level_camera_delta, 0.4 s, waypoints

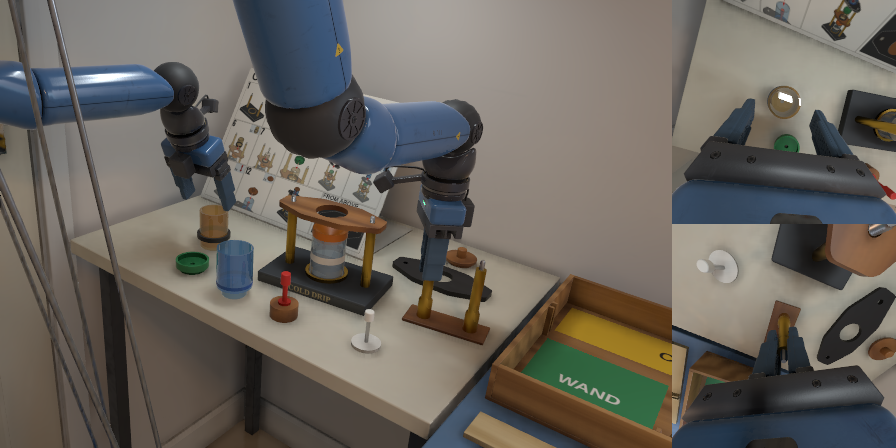R 183 450 876, 0 100 0, -7 0 100, 16. L -191 436 1066, 17 92 35, 90 0 -44, 78. Base. Camera 540, 3 40 91, 100 -8 0

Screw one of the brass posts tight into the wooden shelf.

R500490500500499500485 L500500500 B500500500
